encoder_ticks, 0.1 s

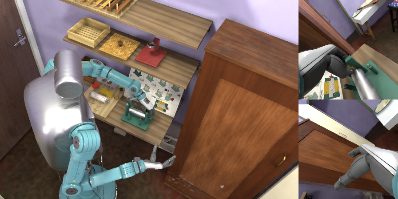R joints -26 3 24 132 40 -24 85, 395 -348 312, 87 48 14, 50 -81 -31, 96, tips 15 -12 123, 21 106 124, 4 106 125. L joints 58 22 -81 70 75 -35 -17, 515 26 105, 2 -9 -100, -52 85 -9, 14, tips 15 -32 123, 21 -62 125, 4 -61 125. Torso joints 486. Base. Camera -79 -838 1534, 36 53 -77, 87 -48 8
1749,2087,2324,3555,2505,1774,3015,96,15,-12,123,21,106,124,4,106,125,2711,2294,1126,2842,2903,1648,1854,14,15,-32,123,21,-62,125,4,-61,125,486,0,0,2048

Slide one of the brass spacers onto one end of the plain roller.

1749,2087,2325,3556,2505,1774,3015,96,15,-12,123,21,106,124,4,106,125,2710,2295,1126,2843,2902,1649,1855,0,15,-34,123,21,-61,125,4,-60,125,486,0,0,2048
